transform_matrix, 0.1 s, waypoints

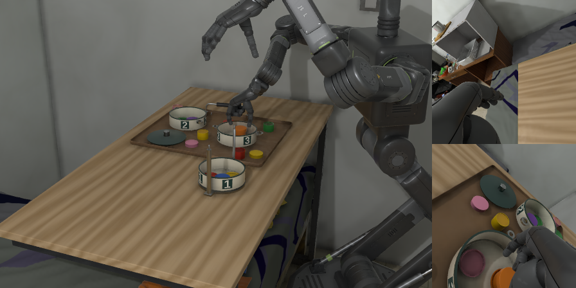R 419 -265 78, -2 1 -100, 91 -41 -3, 36, tips 14 12 125, 15 82 125, 7 43 74, -10 40 65, -21 39 59. L 523 317 494, 0 0 -100, -100 0 0, 96, tips 15 12 123, 21 -106 124, 4 -106 125, -13 -107 122, -28 -104 102. Base. Camera 673 1601 832, -8 -91 -41, -100 9 1
right matrix: 0.411 0.911 -0.023 0.419 0.912 -0.411 0.010 -0.265 -0.001 -0.025 -1.000 0.078; gripper: 0.036; thumb: 0.014 0.012 0.125; index: 0.015 0.082 0.125; middle: 0.007 0.043 0.074; ring: -0.010 0.040 0.065; little: -0.021 0.039 0.059
left matrix: -0.002 -1.000 0.001 0.523 -1.000 0.002 0.002 0.317 -0.002 -0.001 -1.000 0.494; gripper: 0.096; thumb: 0.015 0.012 0.123; index: 0.021 -0.106 0.124; middle: 0.004 -0.106 0.125; ring: -0.013 -0.107 0.122; little: -0.028 -0.104 0.102
base: 0.000 0.000 0.000

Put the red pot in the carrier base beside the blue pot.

right matrix: 0.411 0.911 -0.026 0.428 0.912 -0.411 0.009 -0.211 -0.003 -0.027 -1.000 0.079; thumb: 0.015 0.012 0.125; index: 0.015 0.083 0.125; middle: 0.007 0.044 0.075; ring: -0.010 0.040 0.064
left matrix: 0.000 -1.000 -0.001 0.524 -1.000 0.000 -0.001 0.318 0.001 0.001 -1.000 0.494
